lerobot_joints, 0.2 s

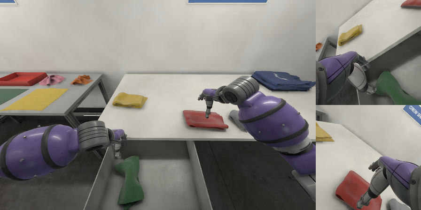R joints 67 43 -29 110 34 -81 35, 587 -232 938, 14 0 -99, 99 1 14, 96, tips 15 -12 123, 21 104 125, 4 106 125, -13 107 122. L joints 78 57 -72 129 37 -81 72, 423 169 822, -17 -1 -99, -99 -3 17, 57, tips 15 -11 125, 24 -84 126, 6 -82 126, -10 -40 66. Torso joints 400. Base. Head 0 40. Camera 181 0 1290, 76 0 -65, 0 -100 0
{"right_j1.pos": 67.2, "right_j2.pos": 43.3, "right_j3.pos": -28.7, "right_j4.pos": 110.3, "right_j5.pos": 33.7, "right_j6.pos": -81.1, "right_j7.pos": 34.5, "right_grip.pos": 100, "right_thumb_x.pos": 14.6, "right_thumb_y.pos": -12.0, "right_thumb_z.pos": 122.9, "right_index_x.pos": 21.0, "right_index_y.pos": 104.1, "right_index_z.pos": 124.8, "right_middle_x.pos": 4.1, "right_middle_y.pos": 106.1, "right_middle_z.pos": 125.2, "right_ring_x.pos": -13.0, "right_ring_y.pos": 106.8, "right_ring_z.pos": 121.8, "left_j1.pos": 77.8, "left_j2.pos": 57.5, "left_j3.pos": -71.8, "left_j4.pos": 129.5, "left_j5.pos": 37.2, "left_j6.pos": -81.0, "left_j7.pos": 72.3, "left_grip.pos": 59, "left_thumb_x.pos": 15.2, "left_thumb_y.pos": -11.0, "left_thumb_z.pos": 124.7, "left_index_x.pos": 23.6, "left_index_y.pos": -83.5, "left_index_z.pos": 125.6, "left_middle_x.pos": 6.2, "left_middle_y.pos": -82.4, "left_middle_z.pos": 125.5, "left_ring_x.pos": -10.0, "left_ring_y.pos": -40.3, "left_ring_z.pos": 65.8, "t1.pos": 400.5, "forward.pos": 0.0, "left.pos": 0.0, "turn_left.pos": 0.0, "pan.pos": 0.1, "tilt.pos": 40.2}

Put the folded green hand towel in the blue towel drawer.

{"right_j1.pos": 67.2, "right_j2.pos": 43.3, "right_j3.pos": -28.7, "right_j4.pos": 110.3, "right_j5.pos": 33.7, "right_j6.pos": -81.1, "right_j7.pos": 34.5, "right_grip.pos": 100, "right_thumb_x.pos": 14.8, "right_thumb_y.pos": -12.5, "right_thumb_z.pos": 122.3, "right_index_x.pos": 21.0, "right_index_y.pos": 105.7, "right_index_z.pos": 123.8, "right_middle_x.pos": 4.2, "right_middle_y.pos": 106.3, "right_middle_z.pos": 125.2, "right_ring_x.pos": -13.0, "right_ring_y.pos": 106.7, "right_ring_z.pos": 121.8, "left_j1.pos": 75.1, "left_j2.pos": 54.8, "left_j3.pos": -72.2, "left_j4.pos": 126.2, "left_j5.pos": 33.7, "left_j6.pos": -82.9, "left_j7.pos": 78.2, "left_grip.pos": 60, "left_thumb_x.pos": 15.2, "left_thumb_y.pos": -10.1, "left_thumb_z.pos": 124.7, "left_index_x.pos": 23.6, "left_index_y.pos": -82.6, "left_index_z.pos": 125.6, "left_middle_x.pos": 6.2, "left_middle_y.pos": -83.4, "left_middle_z.pos": 125.5, "left_ring_x.pos": -9.2, "left_ring_y.pos": -40.3, "left_ring_z.pos": 66.1, "t1.pos": 400.5, "forward.pos": -0.1, "left.pos": 0.0, "turn_left.pos": 0.0, "pan.pos": 0.1, "tilt.pos": 40.2}
